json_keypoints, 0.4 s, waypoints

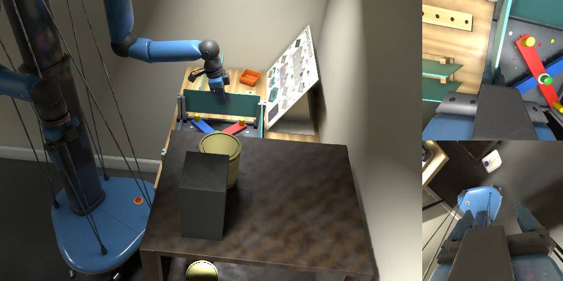R 233 -215 188, 14 0 -99, 0 -100 0, 94. L 426 345 129, 23 12 -96, 46 -89 0, 8. Base. Camera 1025 -688 1043, -39 62 -69, 84 55 2
{"right": {"points": [216.3, -215.1, 306.6, 233.3, -158.3, 187.7, 233.6, -272.3, 187.9]}, "left": {"points": [398.3, 330.2, 245.0, 432.6, 332.4, 129.2, 419.9, 356.9, 129.3]}, "base": [0.0, 0.0, 0.000]}

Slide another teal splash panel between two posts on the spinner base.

{"right": {"points": [215.7, -215.4, 306.8, 232.8, -158.5, 188.0, 233.2, -272.5, 188.1]}, "left": {"points": [396.5, 329.5, 218.6, 429.1, 335.2, 102.8, 419.9, 353.0, 102.8]}}
